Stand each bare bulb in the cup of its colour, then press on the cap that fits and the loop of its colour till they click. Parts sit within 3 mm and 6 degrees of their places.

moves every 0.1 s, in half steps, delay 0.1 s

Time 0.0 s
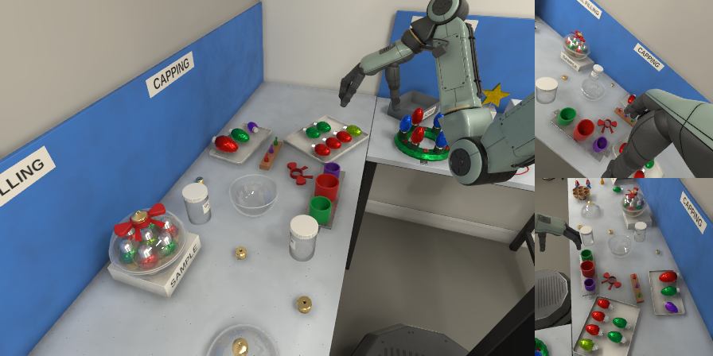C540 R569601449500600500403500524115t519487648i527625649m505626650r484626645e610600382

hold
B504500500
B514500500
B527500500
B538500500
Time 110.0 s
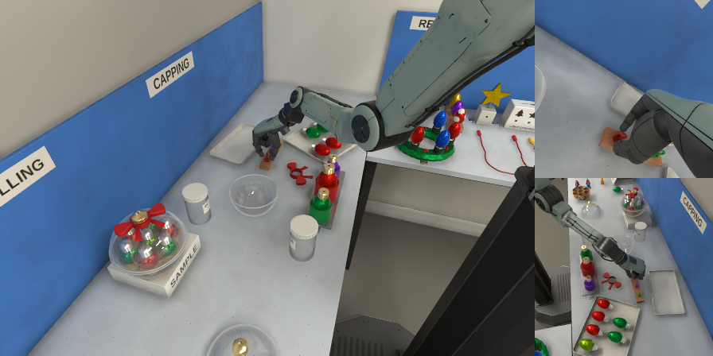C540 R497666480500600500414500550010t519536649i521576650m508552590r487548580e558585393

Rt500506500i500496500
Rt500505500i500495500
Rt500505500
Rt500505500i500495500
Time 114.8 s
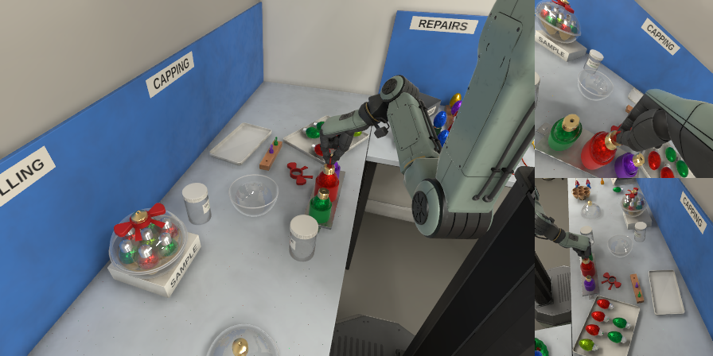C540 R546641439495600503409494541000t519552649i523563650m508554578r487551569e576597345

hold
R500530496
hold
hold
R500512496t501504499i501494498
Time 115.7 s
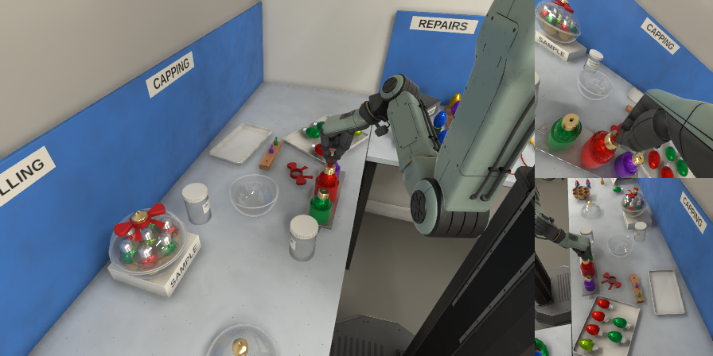C540 R546641439495600502409495541000t519551649i522564651m508554579r487551570e576597345

R504500502t501503499i501497499
Rt500501500i500499500m500501500r500501500
Rt500498500i500501500m500500502r500500502
hold
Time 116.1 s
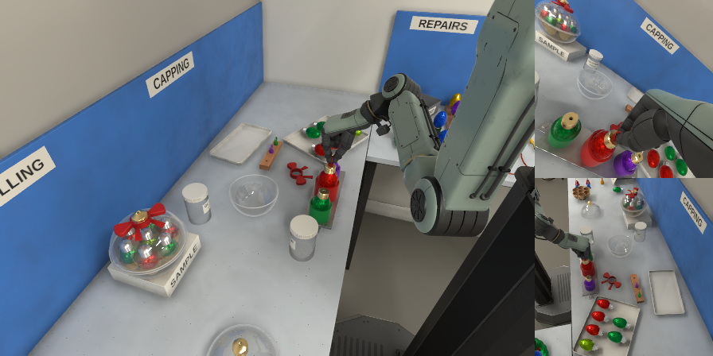C540 R547640440495600502409495541000t519551649i522564651m508553580r487550572e576597346

Rt500497500i499502500
hold
Rt500496500i499504500
Rt501493500i499508499m500500503r500499503
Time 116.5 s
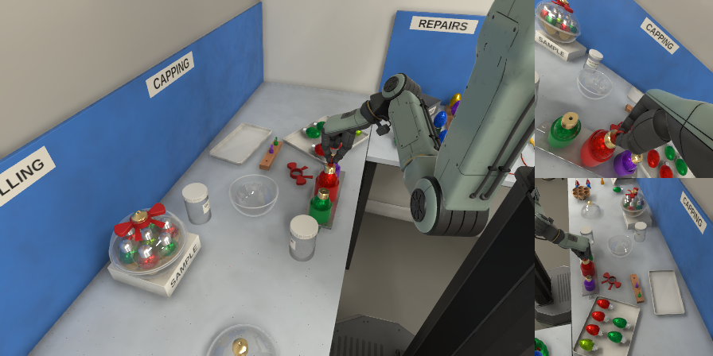C540 R547640440495600502409495541000t518548649i522566651m508553582r487550574e576597346

Rt501492500i499511499m500500505r500499504
Rt501493500i499510499m500501504r500499505
Ri499503500m500500503
Ri500499501m500500502r500500502
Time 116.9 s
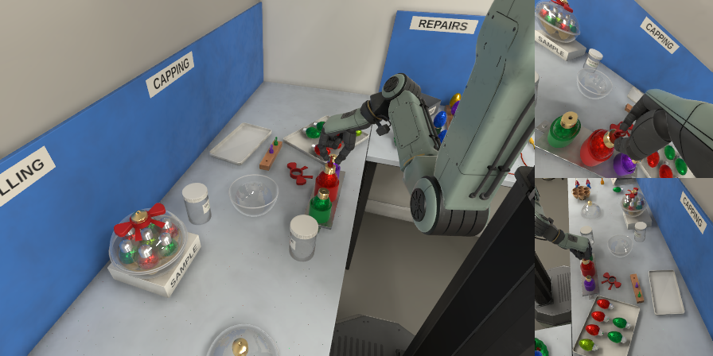C540 R547641440495600502409495541005t519540649i521576649m508553587r487549578e576597346

hold
Ri500498500m500500502
hold
hold
R505502513
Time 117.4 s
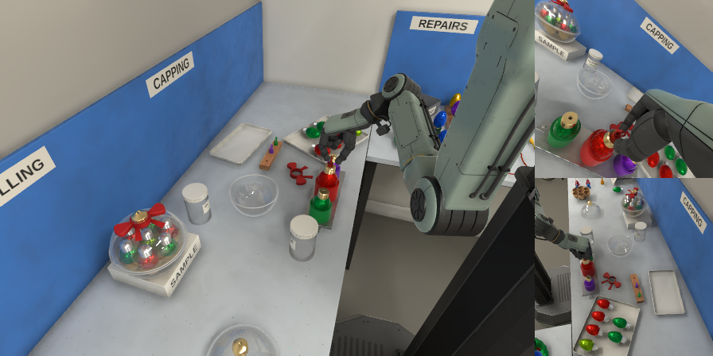C540 R547641440495600502409495541005t520539649i521573650m508553589r487549579e576597346

R508504526
R505514525
R502524515
R500528504
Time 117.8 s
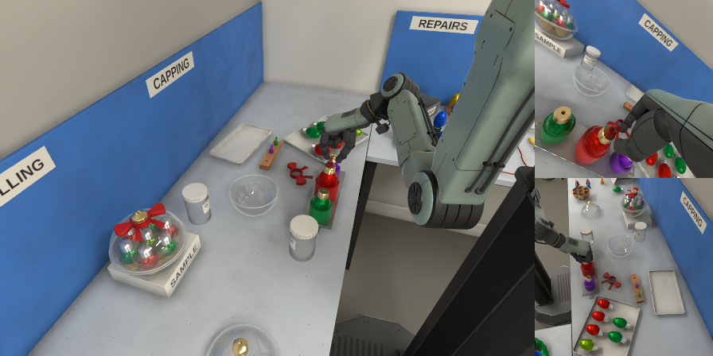C540 R548643444495600502409495541005t520539649i521573650m508553590r487549579e576597350

R500526496
R496516489
R494504490
R495500496
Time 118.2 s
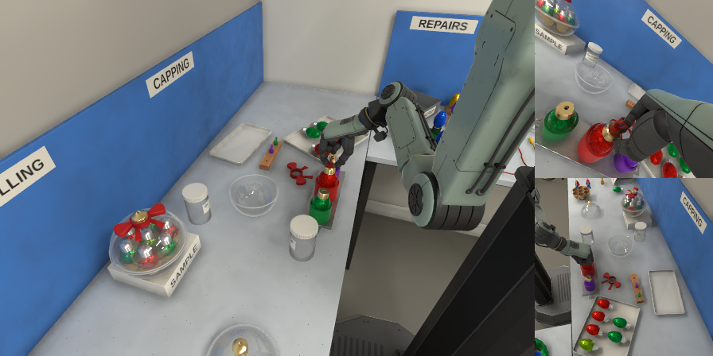C540 R548647443495600502409495541005t520539649i521573650m508553590r487549579e576597349

R499500498
hold
hold
hold
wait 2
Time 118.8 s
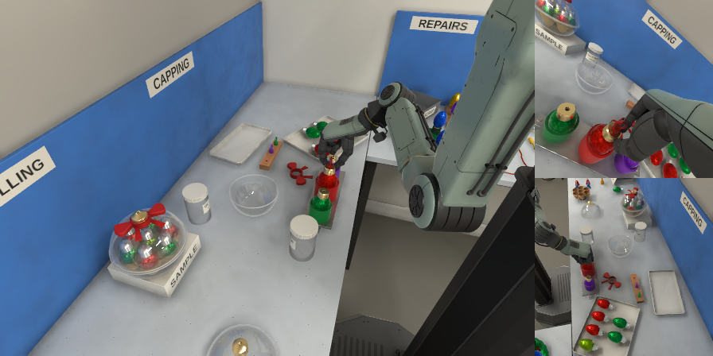C540 R547647443495600502409495541005t520539649i521573650m508553590r487549579e576597348

R497500499
hold
R498500497
R498500497
hold
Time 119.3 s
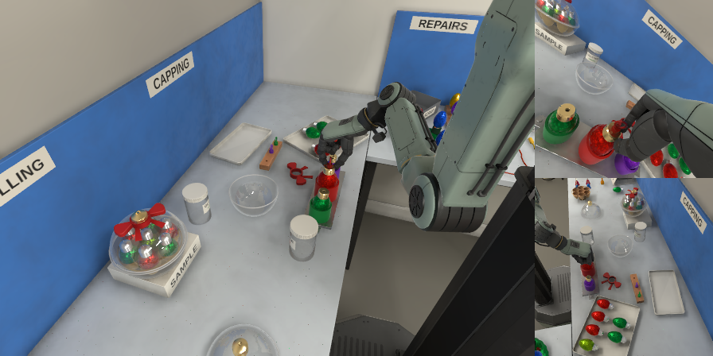C540 R547647442495600502409495541005t520539649i521573650m508553590r487549579e576597348

hold
hold
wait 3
R502500503
R506500510
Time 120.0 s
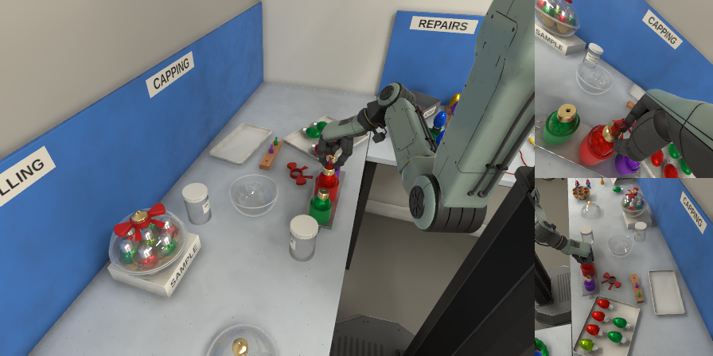C540 R547647442495600502409495541005t520539649i521573650m508553590r487549579e576597348

R506500515
R504498511
R503498505
hold
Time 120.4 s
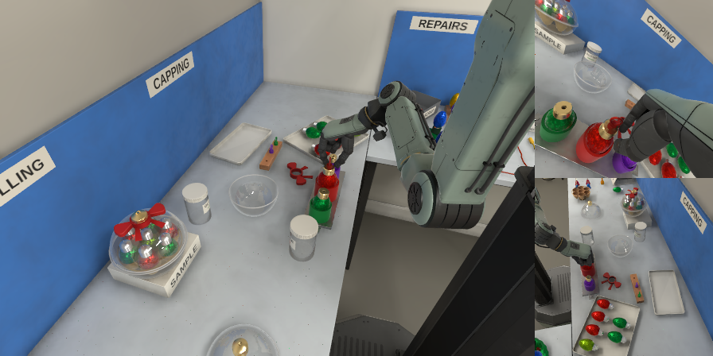C540 R548647445495600502409495541005t520539649i521573650m508553590r487549579e576597350

hold
hold
hold
hold
hold
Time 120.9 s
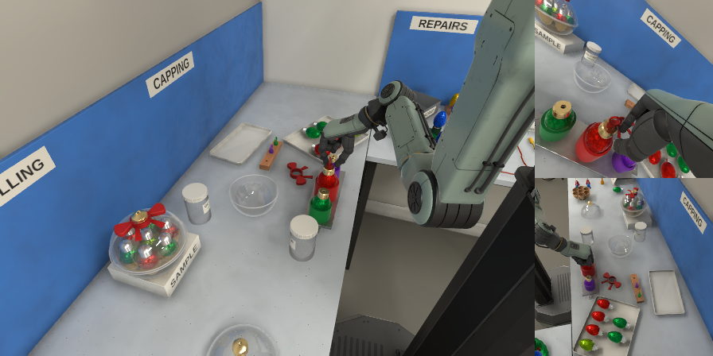C540 R548647445495600502409495541005t520539649i521573650m508553590r487549579e576597350

R499486498
R499474498
R497470495
R496472489
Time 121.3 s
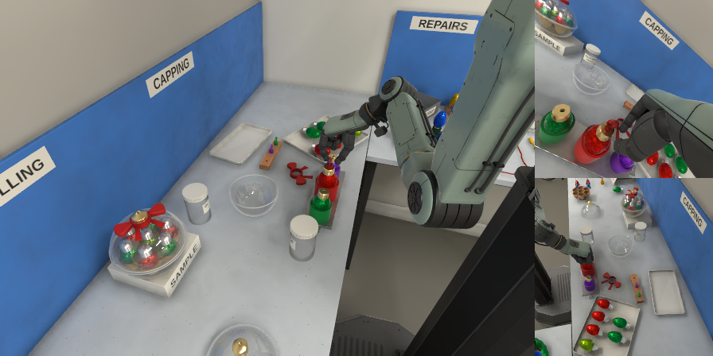C540 R548644444495600502409495541005t520539649i521573650m508553590r487549579e576597350

R493482479
R489492472
R489498472
R490500478
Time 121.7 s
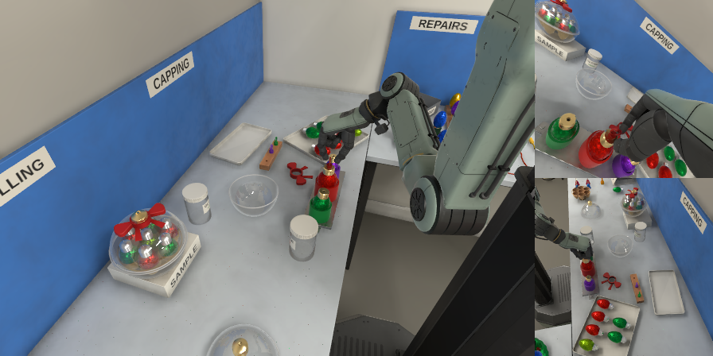C540 R546640440495600502409495541005t520539649i521573650m508553590r487549579e576597347

R493500488
hold
hold
Rt500502500i500499500
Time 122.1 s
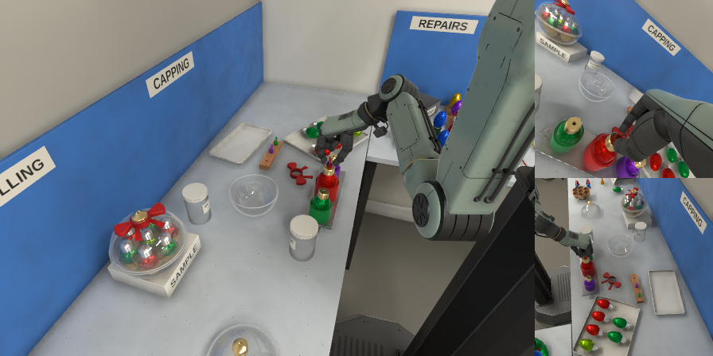C540 R545640437495600502409495541005t520539649i521573650m508553590r487549579e576597343

Rt500505500i501496500
Rt500505500
Rt500505500i501495500
Rt500505500i500496500
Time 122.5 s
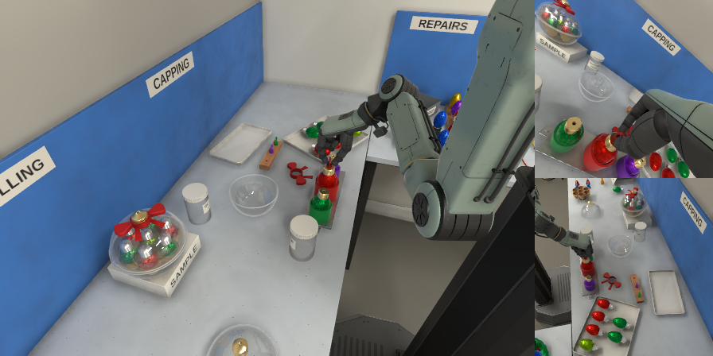C540 R545640437495600502409495541000t520543649i522570650m508553590r487549579e576597344

Rt500505500i500496500
Rt500505500i500495500
Ri501495500
Rt500503499i501497499m500500499
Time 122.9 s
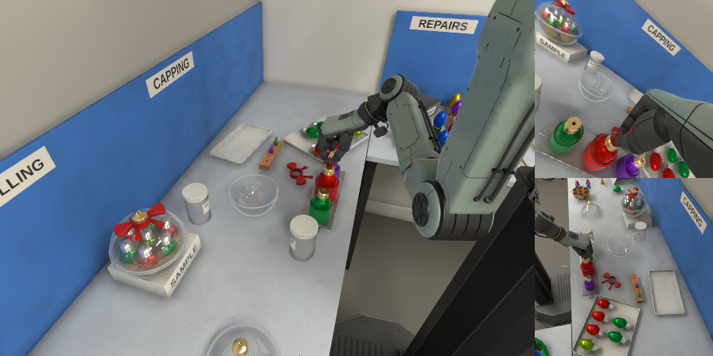C540 R545640437495600502409495541000t520548649i522566651m508553590r487549579e576597344

Rt500505499i501495499m500500497r500500498
Rm500500496r500500497
Rt500505499m500500496r500500496
Rm500500497
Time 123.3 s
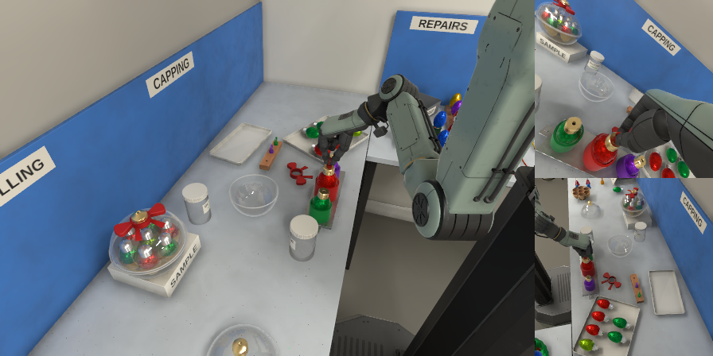C540 R545640437495600502409495541000t520549649i522564651m508553586r487549577e576597344

hold
R500498500r500501499
R501498502t500505498m500500499
R508498509
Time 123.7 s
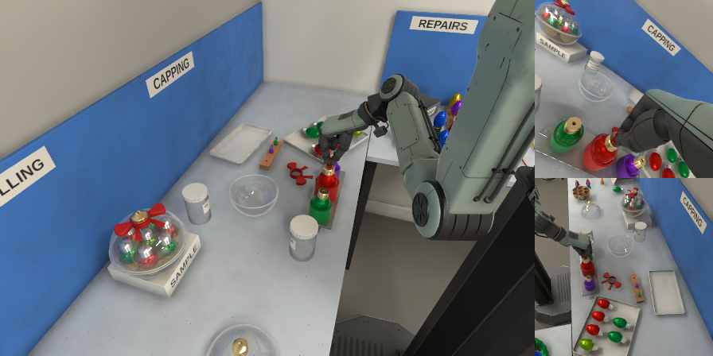C540 R545640437495600502409495541000t520549649i522564651m508553584r487549575e576597344

R512500516
R509500511
R502502503t500504499m500500502r500499501
Rt500501500i500498500m500500504r500499503
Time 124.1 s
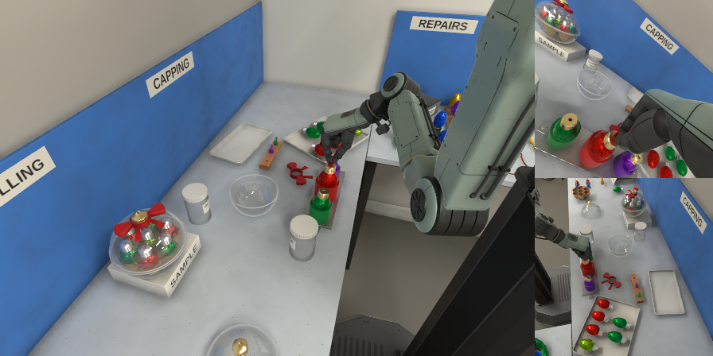C540 R547640440495600502409495541000t520549649i522564651m508553583r487550574e576597346

Rt500499500i500501500m500500505r500499504
Rt500496499i499504499r500500504
Rt500493499i499507499m500500502
Rt500492499i498512500m500500501
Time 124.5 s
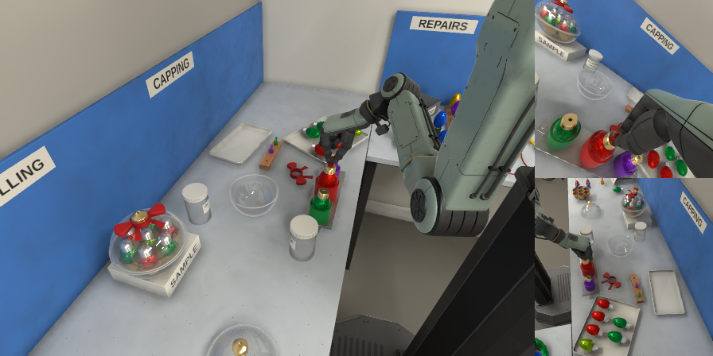C540 R546640440495600502409495541000t519546649i522565651m508553588r487549579e576597346

Ri499507500
hold
hold
hold
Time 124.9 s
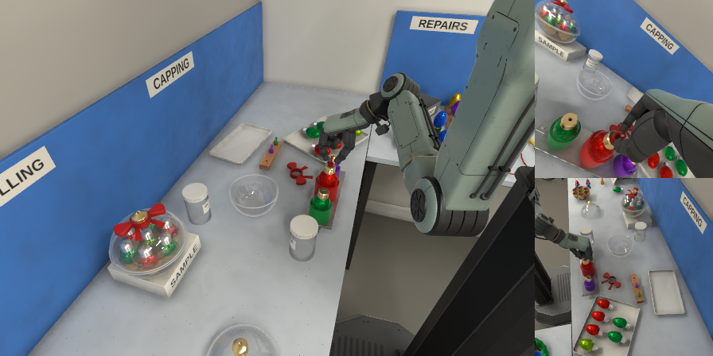C540 R546640440495600502409495541005t519539648i521573650m508553589r487549579e576597346

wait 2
R505500513
R510504526
R510514526
R507524517
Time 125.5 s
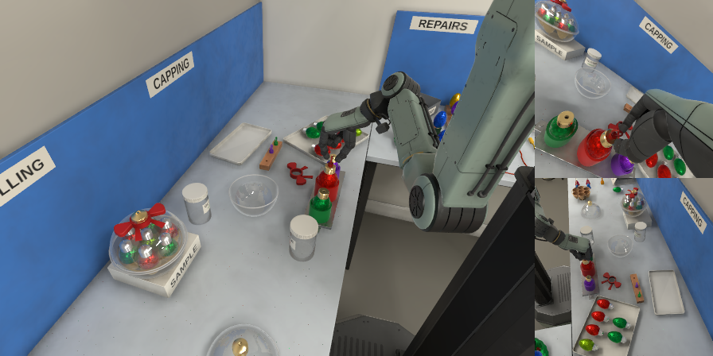C540 R548641442495600502409495541005t519539648i521573650m508553589r487549579e576597349

R503528505
R497528495
R494516490
R494506490
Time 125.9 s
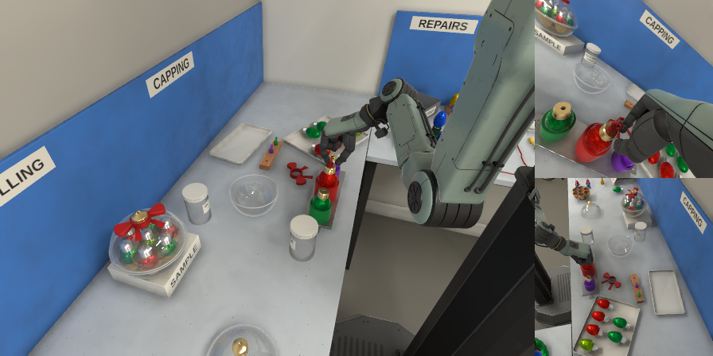C540 R548646444495600502409495541005t519539648i521573650m508553589r487549579e576597350

R497500495
hold
hold
hold
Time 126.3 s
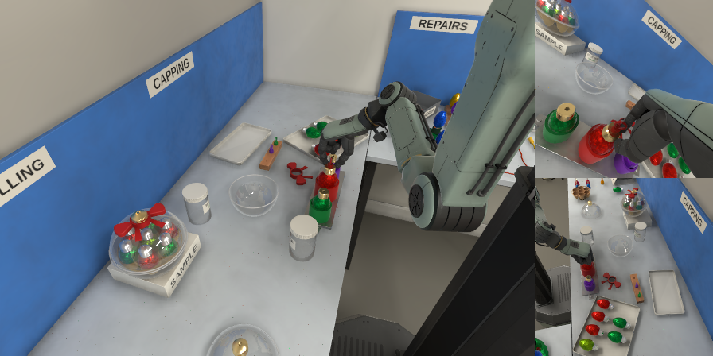C540 R547647443495600502409495541005t519539648i521573650m508553589r487549579e576597348

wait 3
R497500499
R496500498
R496500498
R496500498
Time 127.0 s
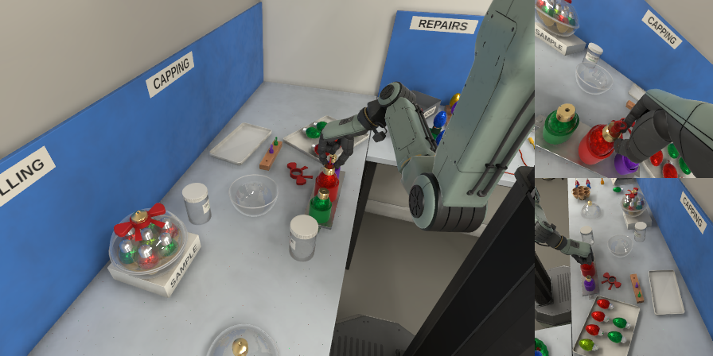C540 R547647443495600502409495541005t519539648i521573650m508553589r487549579e576597348

hold
hold
hold
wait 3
R502500503
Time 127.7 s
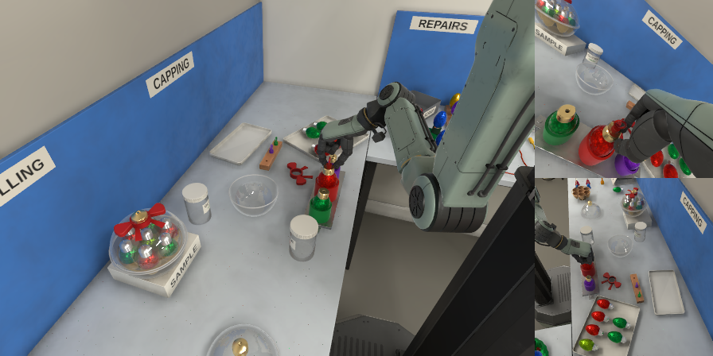C540 R547647442495600502409495541005t519539648i521573650m508553589r487549579e576597348

R506500510
R508500514
R506498510
hold
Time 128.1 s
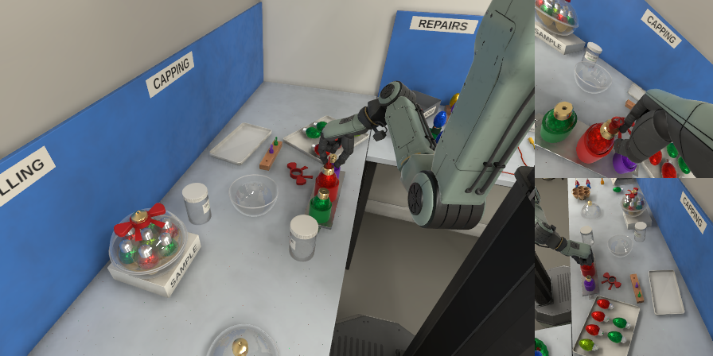C540 R548647444495600502409495541005t519539648i521573650m508553589r487549579e576597350

hold
hold
hold
hold
hold
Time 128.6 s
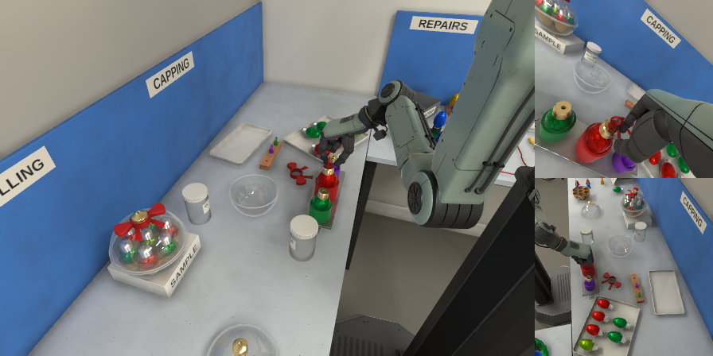C540 R548647445495600502409495541005t519539648i521573650m508553589r487549579e576597350

hold
hold
R500488500
R500476500
R498470497
